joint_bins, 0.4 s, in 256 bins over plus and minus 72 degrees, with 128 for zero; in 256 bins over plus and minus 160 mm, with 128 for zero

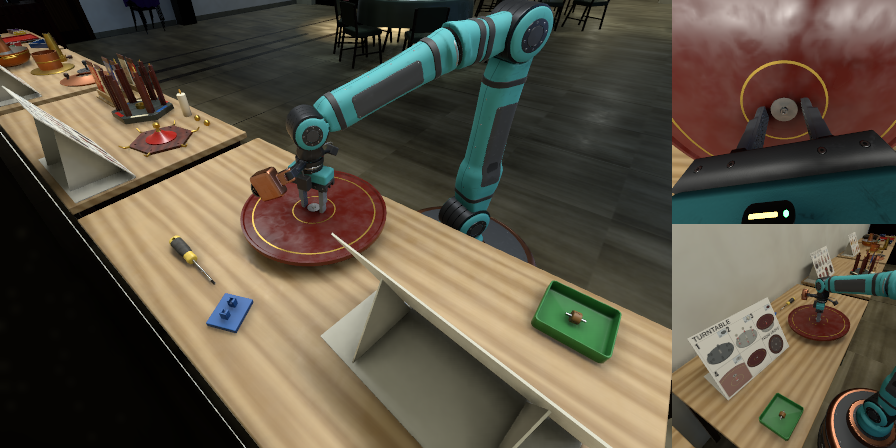R joints 20 -2 112 0 70 -42, 588 -187 63, 0 0 -100, -39 92 0, 47. Base. Camera 969 384 603, -47 -58 -67, -77 64 -2

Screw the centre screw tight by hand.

128 128 128 128 128 149 67 128 128 128
